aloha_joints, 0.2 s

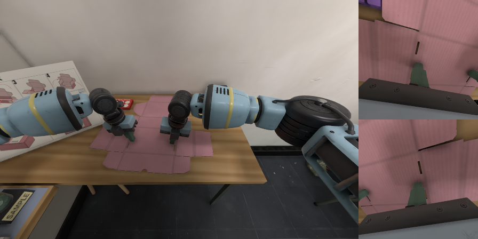R joints 117 13 -94 88 87 -74 79, 516 25 15, 2 17 -98, -8 -98 -18, 0. L joints 118 46 -95 99 92 -74 47, 532 206 15, -1 -17 -98, -9 -98 17, 0. Torso joints 334. Base. Head -1 46. Camera 216 -1 456, 70 -1 -71, -1 -100 0
[2.052, 0.796, -1.661, 1.720, 1.608, -1.300, 0.822, 0.00, 2.038, 0.227, -1.649, 1.528, 1.510, -1.293, 1.383, 0.00, 0.334, 0.000, 0.000, 0.000, -0.012, 0.799]

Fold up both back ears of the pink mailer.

[2.042, 0.773, -1.665, 1.711, 1.602, -1.295, 0.845, 0.00, 2.026, 0.249, -1.651, 1.530, 1.513, -1.288, 1.354, 0.00, 0.333, 0.000, 0.000, 0.000, -0.013, 0.798]
